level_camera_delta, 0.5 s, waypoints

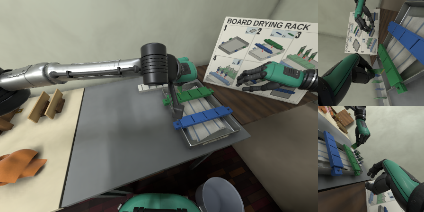R 326 264 329, -38 79 49, -77 -56 31, 20, tips 15 29 124, 23 64 125, 6 64 125, -10 40 66, -21 39 59. L 76 253 333, -9 79 61, -93 14 -33, 0, tips 14 -43 124, 17 -53 125, 6 -45 63, -10 -43 56, -22 -42 50. Base. Head 1 32. Camera 370, -1 76 65, 100 1 0

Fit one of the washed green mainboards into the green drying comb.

R499501500500500500501t500500500i500500500m500500500r500500500l500500499 L508516495500500500500t505474487i505526486m500500500r500500500l500500500 B500500500
